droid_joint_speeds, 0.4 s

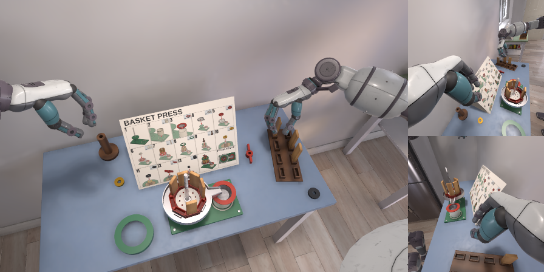R joints 85 70 -62 98 126 -70 -25, 613 -308 210, -44 35 -83, 59 80 2, 18, tips 21 39 153, 29 77 154, 6 77 154. L joints 127 58 -84 81 131 -80 -28, 737 294 463, -26 -24 -94, -50 86 -8, 16, tips 22 -40 153, 30 -76 155, 6 -76 154. Torso joints 441. Base. Camera 248 231 1018, 48 -28 -83, -48 -88 3

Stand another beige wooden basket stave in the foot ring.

[-0.08, -0.02, -0.02, -0.48, 0.10, -0.41, -0.58, 0.85, 0.000, 0.000, 0.000, 0.000, 0.000, 0.000, 0.000, 0.000, 0.000, -0.01, 0.00, 0.00, 0.00, 0.00, 0.00, 0.00, 0.86, 0.000, 0.000, 0.000, 0.000, 0.000, 0.000, 0.000, 0.000, 0.000, 0.002, 0.000, 0.000, 0.000]
